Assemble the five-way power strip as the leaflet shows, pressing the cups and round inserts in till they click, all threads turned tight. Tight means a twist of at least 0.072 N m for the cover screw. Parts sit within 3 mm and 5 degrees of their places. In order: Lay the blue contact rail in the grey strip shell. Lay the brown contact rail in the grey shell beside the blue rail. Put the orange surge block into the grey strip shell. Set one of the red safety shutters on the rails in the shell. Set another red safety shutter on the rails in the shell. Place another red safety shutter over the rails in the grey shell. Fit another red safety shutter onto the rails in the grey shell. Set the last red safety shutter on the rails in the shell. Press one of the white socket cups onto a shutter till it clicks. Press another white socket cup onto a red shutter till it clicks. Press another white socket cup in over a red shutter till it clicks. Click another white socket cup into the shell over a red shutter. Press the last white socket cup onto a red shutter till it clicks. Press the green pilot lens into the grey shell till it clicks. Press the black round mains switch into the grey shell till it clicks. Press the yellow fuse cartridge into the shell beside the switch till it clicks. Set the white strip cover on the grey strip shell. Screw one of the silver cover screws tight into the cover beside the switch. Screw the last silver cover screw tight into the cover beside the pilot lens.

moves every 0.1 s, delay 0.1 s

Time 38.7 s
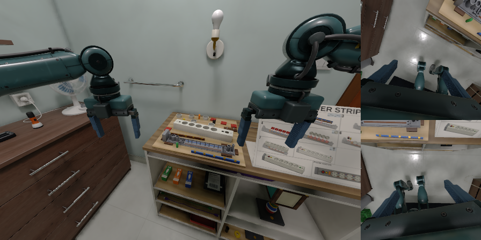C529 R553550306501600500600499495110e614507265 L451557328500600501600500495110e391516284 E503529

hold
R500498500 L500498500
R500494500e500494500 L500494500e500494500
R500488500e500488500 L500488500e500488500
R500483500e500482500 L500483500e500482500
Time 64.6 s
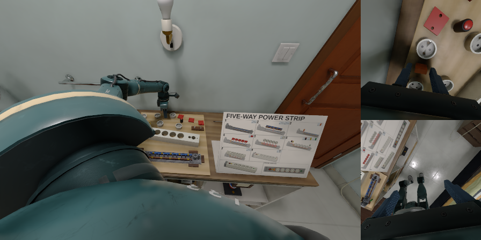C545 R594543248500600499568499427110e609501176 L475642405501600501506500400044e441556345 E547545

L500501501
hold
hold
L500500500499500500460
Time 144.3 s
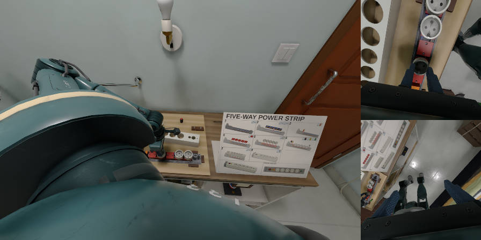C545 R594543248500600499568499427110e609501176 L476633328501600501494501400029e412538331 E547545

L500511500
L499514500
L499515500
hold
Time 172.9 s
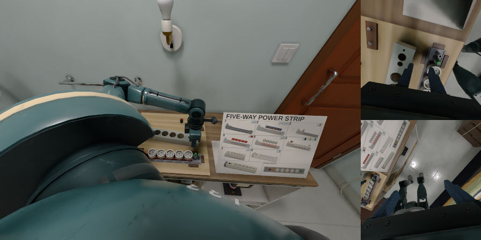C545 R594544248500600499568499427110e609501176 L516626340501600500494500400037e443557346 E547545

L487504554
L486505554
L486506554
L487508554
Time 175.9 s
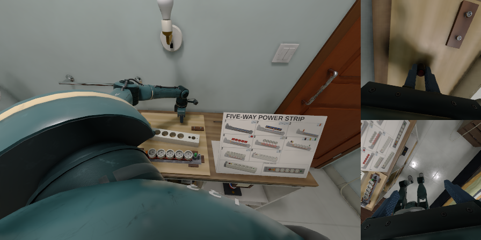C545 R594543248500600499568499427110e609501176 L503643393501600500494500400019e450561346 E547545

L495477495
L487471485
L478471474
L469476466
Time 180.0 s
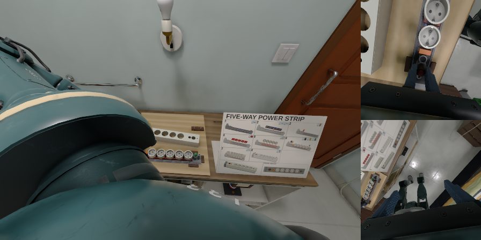C545 R594544248500600499568499427110e609501176 L446636330501600500494500400019e402521317 E547545

hold
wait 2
L500499500
L500498500
hold
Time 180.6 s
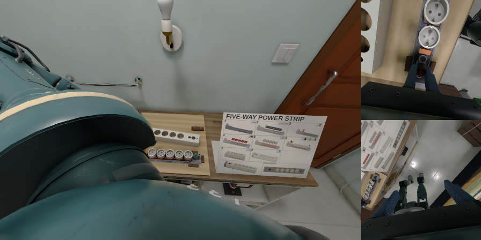C545 R594544248500600499568499427110e609501176 L446635330501600500494501400019e402521316 E547545

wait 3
L500501500
L500502500
L500503500
L500503500
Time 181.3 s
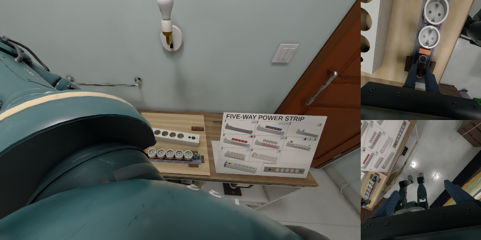C545 R594544248500600499568499427110e609501176 L446635330501600500494500400019e402521316 E547545

L500503500
L500503500
L500503500
L500503500
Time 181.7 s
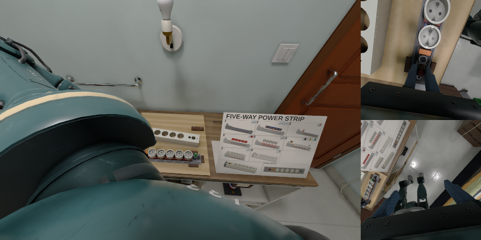C545 R594544248500600499568499427110e609501176 L446637330501600500494500400019e403522317 E547545

L500502500
L500503500
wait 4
L499502500
L500502501
L501502500
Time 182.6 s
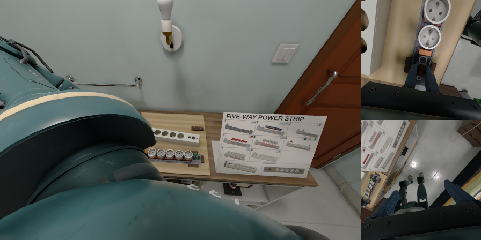C545 R594544248500600499568499427110e609501177 L446637330501600501494501400019e403522318 E547545

L501503500
L500503499
hold
L500502498
L499502498
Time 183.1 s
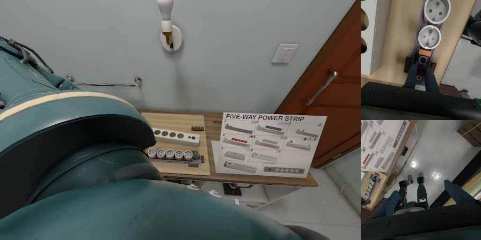C545 R594544249500600499568499427110e609501177 L446637330501600501494501400019e403522318 E547545

L498503499
L497503500
L497502501
hold
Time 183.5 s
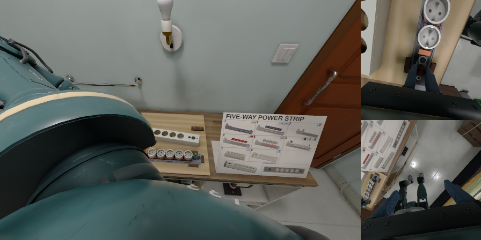C545 R594544249500600499568499427110e609501177 L446637330501600501494501400019e403522318 E547545

L498503502
hold
L498503503
L499503503
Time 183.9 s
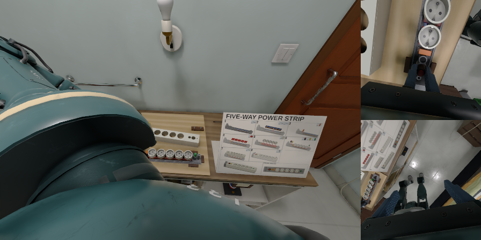C545 R594544249500600499568499427110e609501177 L446637330501600500494500400019e403522318 E547545

L500503503
L500502503
L501502503
L502503502
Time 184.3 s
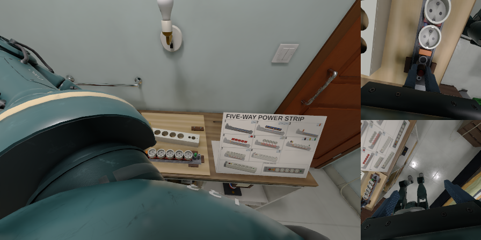C545 R594544249500600499568499427110e609501177 L446637331501600500494500400019e403522318 E547545

L502503501
hold
L502502500
L502502499
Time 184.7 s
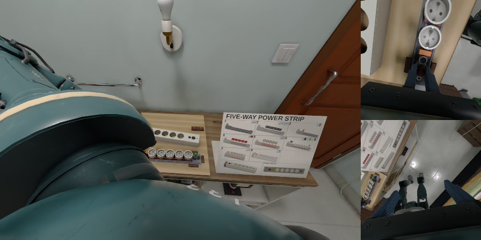C545 R594544249500600499568499427110e609501177 L446637331500600500494500400019e403522318 E547545

L502502498
L501503498
L500503497
L500502497
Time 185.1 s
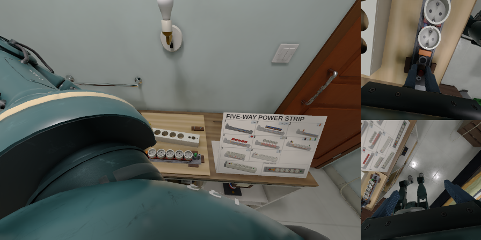C545 R594544248500600499568499427110e609501177 L447637330500600501494501400019e403522318 E547545

L499502497
L498503497
L497503497
hold
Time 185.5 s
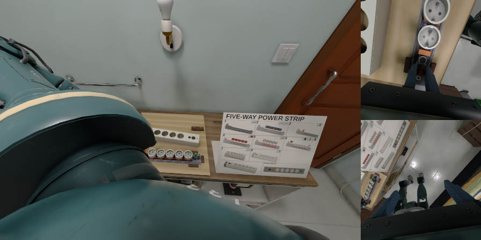C545 R594544248500600499568499427110e609501176 L446637330501600501494501400019e403522317 E547545

L496503498
L495503498
L495503499
L494503500
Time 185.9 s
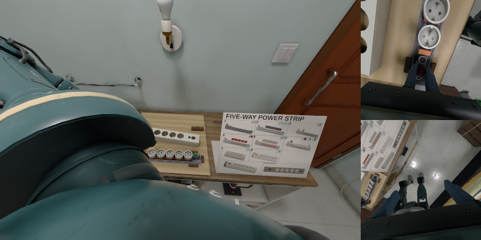C545 R594544248500600499568499427110e609501176 L446637330502600501494501400019e403521317 E547545

L494503501
L495503501
L495503502
L496503503
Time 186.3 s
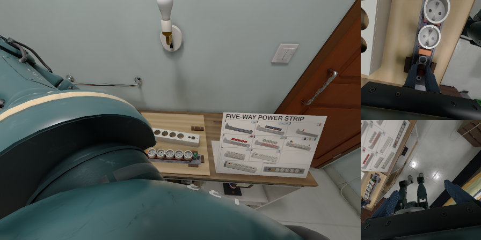C545 R594544249500600499568499427110e609501177 L446637330502600501494501400019e403521317 E547545

L497503504
hold
L498503505
L499503505
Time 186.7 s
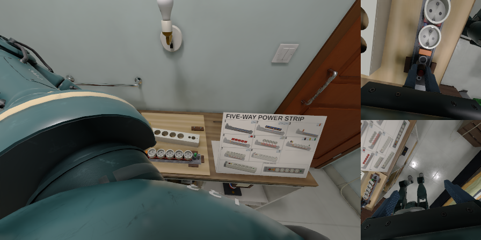C545 R594544249500600499568499427110e609501177 L446637331501600500494500400019e403521318 E547545

L500503505
L501503504
L502502504
hold
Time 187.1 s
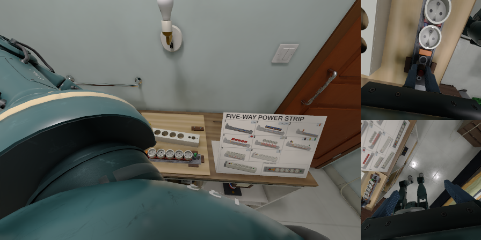C545 R594544249500600500568499427110e609501177 L446637331500600499494499400019e403522318 E547545

L503503503
L504503502
L504502501
L504502500
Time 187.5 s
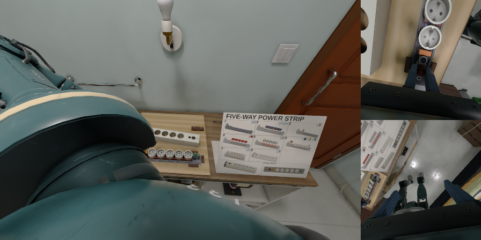C545 R594544249500600499568499427110e609501177 L446637331500600500494500400019e403522319 E547545

L504502499
hold
L504503498
L503503497
